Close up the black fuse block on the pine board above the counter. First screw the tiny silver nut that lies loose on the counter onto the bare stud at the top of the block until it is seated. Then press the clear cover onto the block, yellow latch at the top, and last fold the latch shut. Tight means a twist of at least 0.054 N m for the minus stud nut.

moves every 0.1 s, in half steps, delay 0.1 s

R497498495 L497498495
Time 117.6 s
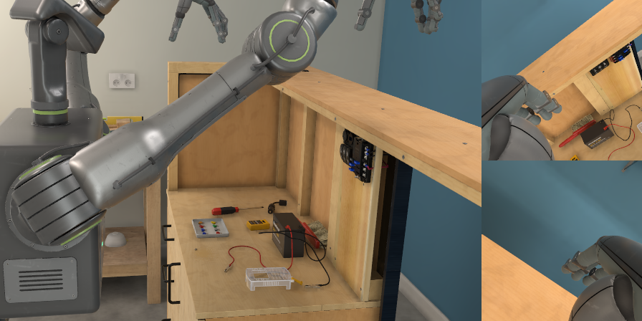C515 R574508553500600500598500519114t518487647i525624648m505625649r485625645l467623622e514518504 L470524670500600500402500481114t518513647i525376648m505376649r485375645l467377622e380525672

Lm500502500
Li498500500m500523498r500513501l500503501
Li495500500m500552482r500549492l502526508
R497500495 Li494500499m502565454r502570465l507563495
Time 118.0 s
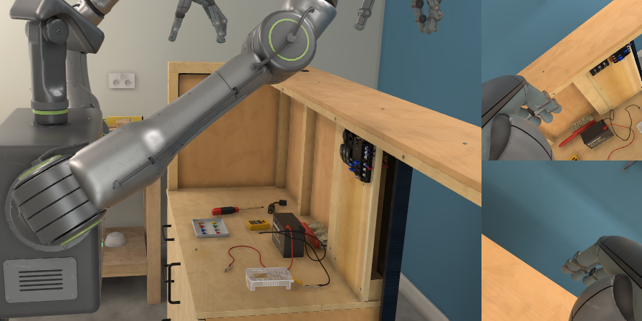C515 R574508553500600500598500519114t518487647i525624648m505625649r485625645l467623622e513518504 L470524670500600500402500481112t518513647i524376648m505389648r485382645l467379624e380525672

Li495500499m503548449r503561437l509573462
Lm502521462r503529444l505547445
Ll502514454
L496498497m500502492l500500483
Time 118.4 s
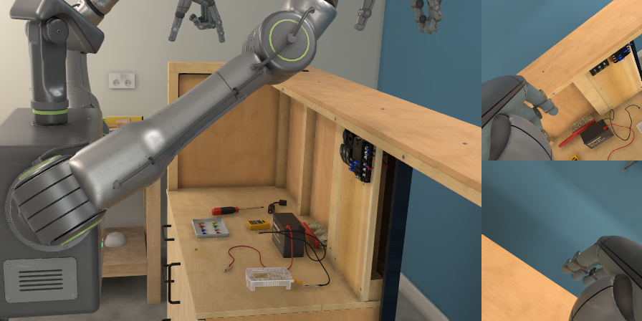C515 R574508552500600500598500519114t518487647i525624648m505625649r485625645l467623622e514518504 L470524670500600500402500481083t518513647i518376647m507448594r488452582l474454578e380525672

Lm500500495r500500497l501500498
Ll501500498
L498502498t500498501i500508502l501499496
L504514501502496502500t500495501i500512502
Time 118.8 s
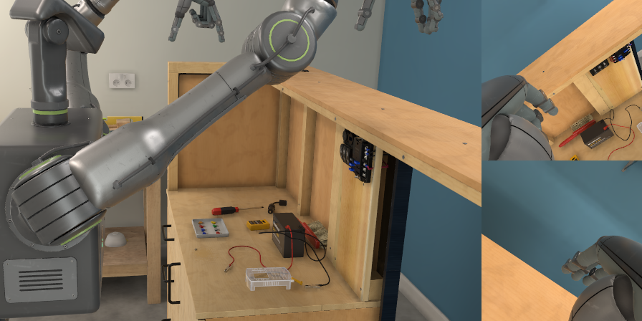C515 R574508553500600500598500519114t518487647i525624648m505625649r485625645l467623622e514518504 L469524670500600500402500481082t518513647i518378648m507448589r488452579l475454573e380525672

L513532506501492506500t500491501i500514501
L524560514502484511500t500489501i500512500
L533580522502480514500t500490500i500511500
L538594525503476517500i500510496
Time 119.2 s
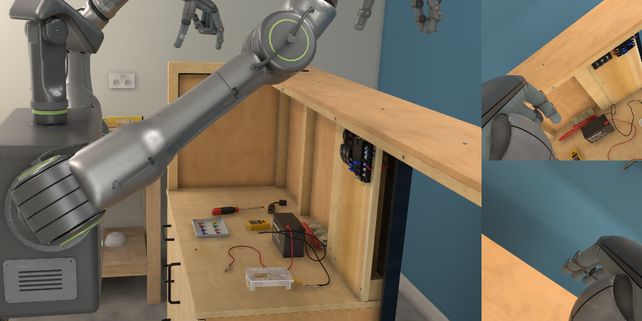C515 R574508552500600500598500519114t518487647i525624648m505625649r485625645l467623622e513518504 L473531672495600500403495475061t518500650i518395649m507448589r488452578l475454571e385530676

L538594527503476517500t500497498i500511490
L529578521504480513500t500495500i500510485
L518556513503486509500t500492500i501509484
L509532506t500491498i502509490
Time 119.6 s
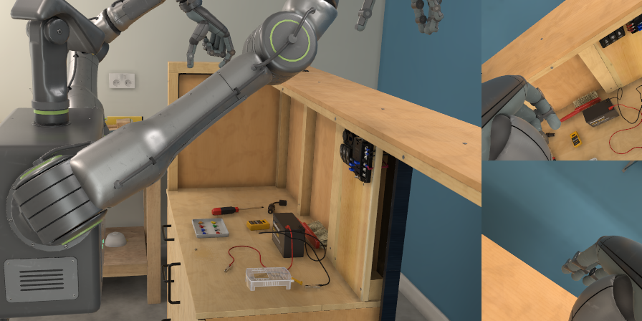C515 R574508553500600500598500519114t518487647i525624648m505625649r485625645l467623622e514518504 L478545677487599500408488464048t518494648i519410634m507448589r488452578l475454571e389533678

L502514500502496502500t500490492i502510496
L498504498t500488484i501510499
Lt501489482i501510500
Lt501490487i500505500
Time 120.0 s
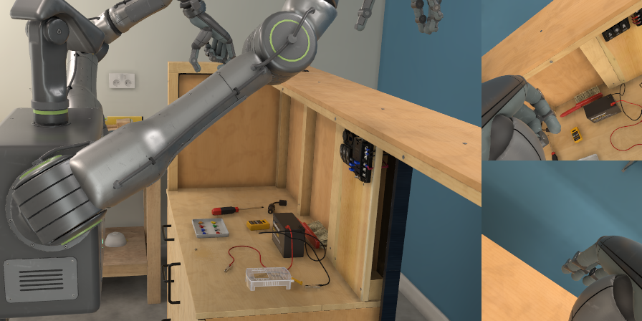C515 R574508552500600500598500519114t518487647i525624648m505625649r485625645l467623622e514518504 L479547677485599501409487462027t519479634i521421630m507448589r488452578l475454571e388531677

Lt501490494i500504500
Lt501491499i500502500
Lt501493500
L493496495
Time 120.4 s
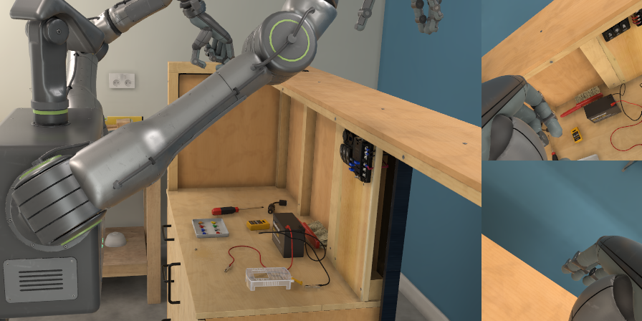C515 R574508553500600500598500519114t518487647i525624648m505625649r485625645l467623622e514518504 L479547677486599501408487462014t520469628i521424630m507448589r488452578l475454571e388531677

Lt500497500
Lt500497500
Lt500497500
Lt500500499i500502499
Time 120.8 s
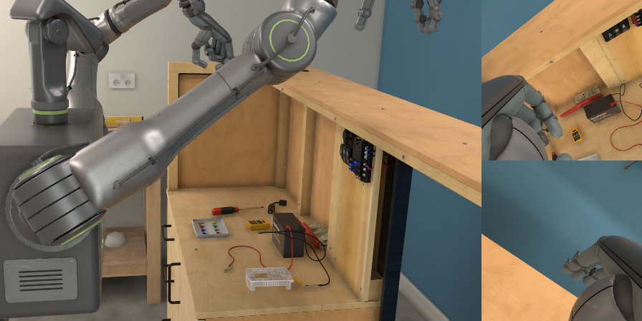C515 R574508553500600500598500519114t518487647i525624648m505625649r485625645l467623622e514518504 L479547677486599501408487462010t520464628i521425630m507448589r488452578l475454571e389532678

Lt501497498i501506498m500500498r500500498l500500498
Lt500499500i500501500m501500500r500500501l500500499
L496502497t500498499i500503499m500500499r500500499
L498510500502498500500t500500501i500498501m500500501r500500501l500500501
L504526503502494502500e513510508
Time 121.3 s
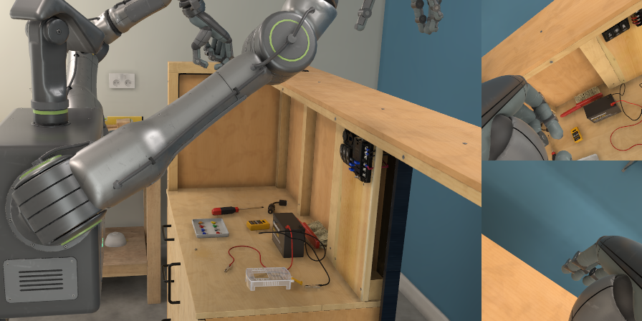C515 R574508552500600500598500519114t518487647i525624648m505625649r485625645l467623622e514518504 L479547677486599501409487462007t521463627i521427629m508448588r488452578l475454570e390533679

L511548508503488507500e509508506
L516570513505484509500e510506504
L518590513504480511500
L518606515506478511500
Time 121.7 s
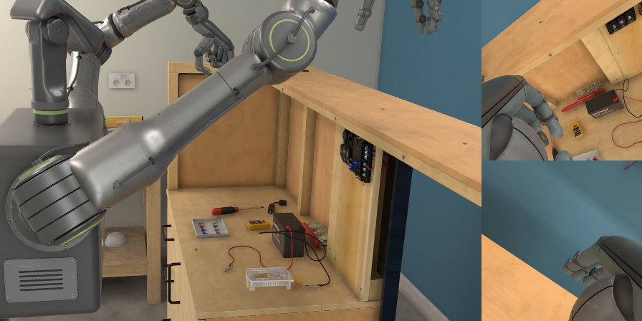C515 R574508553500600500598500519114t518487647i525624648m505625649r485625645l467623622e514518504 L481555679482598501412484456008t521463628i521426630m507448588r488452578l474453571e391535680

L513616516506476511500e521538518
L509620516509476510500e521544522
L506620513509478508500
L500612510509480506500
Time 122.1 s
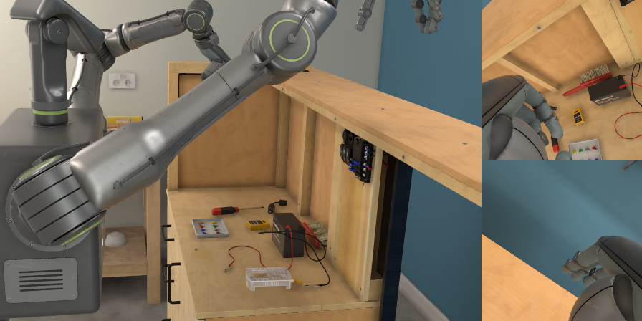C515 R574508553500600500598500519114t518487647i525624648m505625649r485625645l467623622e513518504 L484574682475597502419480444008t521463628i521426630m507448588r488452578l474453571e394540682

L495598505507482505500
L491580503508486503500
L492558501506490503500
L492536501504494501500
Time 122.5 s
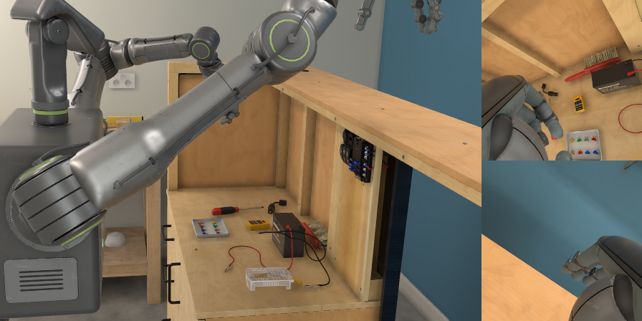C515 R574508553500600500598500519114t518487647i525624648m505625649r485625645l467623622e513518504 L484590683472596503426480436008t521463628i521426630m507448588r488452578l474453571e396545684

hold
hold
hold
hold
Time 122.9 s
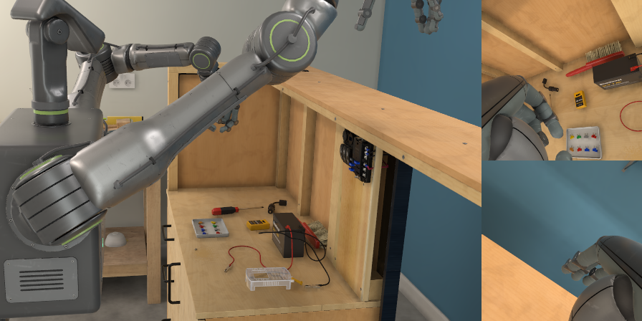C515 R574508553500600500598500519114t518487647i525624648m505625649r485625645l467623622e514518504 L483593684472596503427481434008t521463628i521426630m507448588r488452578l474453571e395545684

hold
hold
hold
L492518497502498500500e494492497
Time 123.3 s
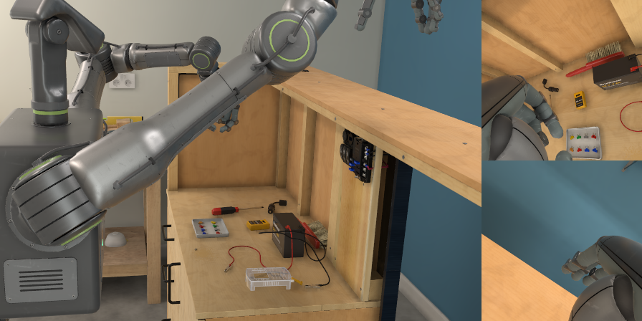C515 R574508553500600500598500519114t518487647i525624648m505625649r485625645l467623622e513518504 L484593684472596503427481434008t521463628i521426630m507448588r488452578l474453571e395545684

L490540498502494500500e493478491
L486574500504490499500e498508502
L486600502507484497500e505566521
L485620506507480495500
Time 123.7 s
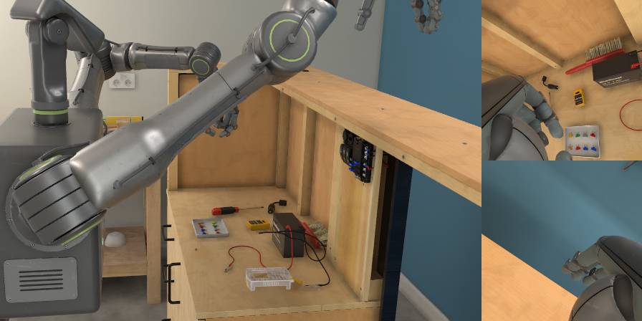C515 R574508552500600500598500519114t518487647i525624648m505625649r485625645l467623622e513518504 L483600684471596504430482431008t521463628i521426630m507448588r488452578l474453571e395545684

L486632510507478493500
L485636516504476489500
L485638518503474484500
L481636519503472480500
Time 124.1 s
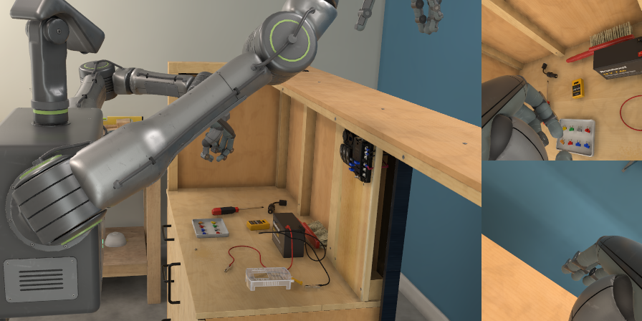C515 R574508553500600500598500519114t518487647i525624648m505625649r485625645l467623622e514518504 L482622686475597503438487423008t521463628i521426630m507448588r488452578l474453571e394565689

L477634516502470478500
L467634513502470478500
L460634511502470476500
L449630503502470476500
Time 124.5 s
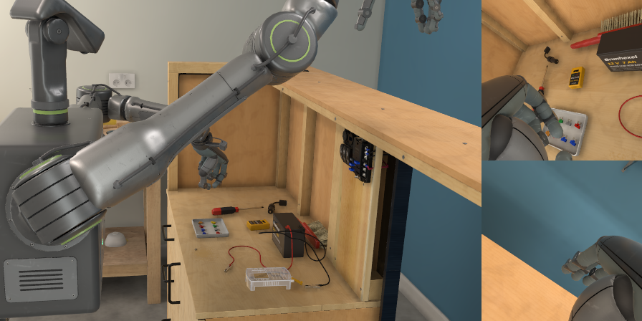C515 R574508552500600500598500519114t518487647i525624648m505625649r485625645l467623622e514518504 L479644689486599500450493413008t521463628i521426630m507448588r488452578l474453571e388583689

L441624498502472476500
L450614494501478482500
L465604494500486488500
L482588497
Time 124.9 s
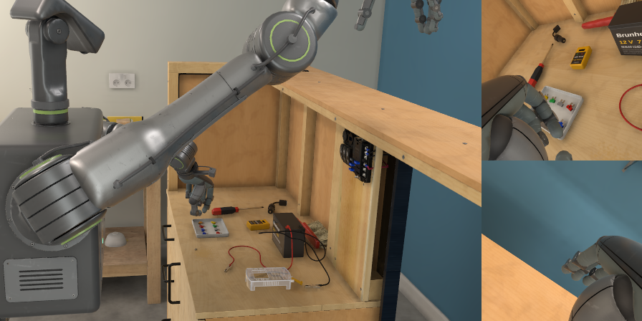C515 R574508553500600500598500519114t518487647i525624648m505625649r485625645l467623622e514518504 L471665689498600500463499407008t521463628i521426630m507448588r488452578l474453571e378601684

L492572499500496498500
L496546497
hold
hold
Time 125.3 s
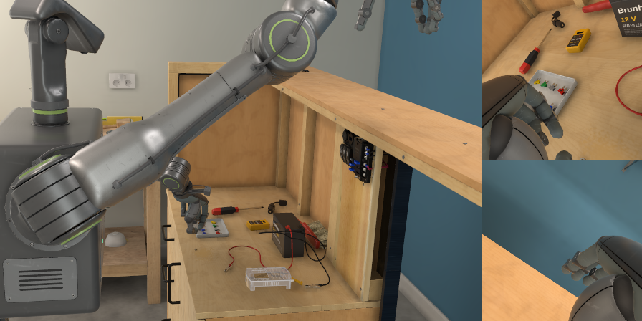C515 R574508553500600500598500519114t518487647i525624648m505625649r485625645l467623622e514518504 L470676689500600500466499406008t521463628i521426630m507448588r488452578l474453571e375615680

R495498495
hold
hold
hold
hold
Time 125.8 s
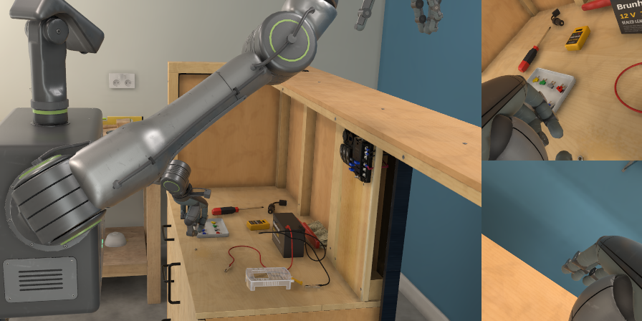C515 R574508553500600500598500519114t518487647i525624648m505625649r485625645l467623622e514518504 L470677689500600500466500406008t521463628i521426630m507448588r488452578l474453571e375616679

L500496500
L500494500
hold
L500496498
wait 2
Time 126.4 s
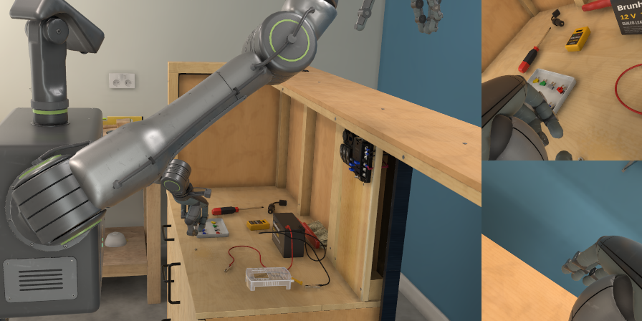C515 R574508553500600500598500519114t518487647i525624648m505625649r485625645l467623622e514518504 L470677689500600500465500406008t521463628i521426630m507448588r488452578l474453571e376616679

hold
L498514498500502498500
L497530495500504498500
L497548495500506498500
